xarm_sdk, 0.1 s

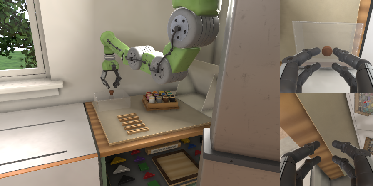R 708 -52 81, 22 20 -96, -27 95 14, 24, tips 18 -20 147, 18 20 147, -18 20 147, -18 -20 147. L 441 637 135, 0 0 -100, -61 79 0, 24, tips 19 20 147, 18 -20 147, -18 -20 147, -18 20 147. Base. Camera -550 173 494, 90 27 -35, 29 -96 1
right.set_servo_cartesian([708.5, -52.2, 81.1, 171.9, 15.1, -166.5])
right.set_gripper_position(158)
right.move_thumb(18.4, -19.8, 146.7)
right.move_index(18.4, 19.7, 146.5)
right.move_middle(-18.4, 19.7, 146.5)
right.move_ring(-18.4, -19.7, 146.5)
left.set_servo_cartesian([440.6, 637.4, 135.0, -179.7, -0.1, -142.6])
left.set_gripper_position(162)
left.move_thumb(18.8, 20.0, 146.8)
left.move_index(18.4, -20.0, 146.6)
left.move_middle(-18.4, -20.2, 146.7)
left.move_ring(-18.4, 20.2, 146.7)
base.move(0.0, 0.0, 0.0)

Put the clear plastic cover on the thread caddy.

right.set_servo_cartesian([708.4, -52.1, 81.1, 171.9, 15.1, -166.5])
right.move_thumb(18.4, -20.3, 146.1)
right.move_index(18.4, 20.0, 146.6)
right.move_middle(-18.4, 20.0, 146.6)
right.move_ring(-18.4, -20.0, 146.6)
left.set_servo_cartesian([436.3, 636.0, 122.7, -180.2, 0.0, -143.1])
left.set_gripper_position(110)
left.move_thumb(18.8, 16.0, 145.8)
left.move_index(18.4, -15.0, 145.6)
left.move_middle(-18.4, -15.2, 145.7)
left.move_ring(-18.4, 15.2, 145.7)
base.move(-0.1, 0.1, 0.0)
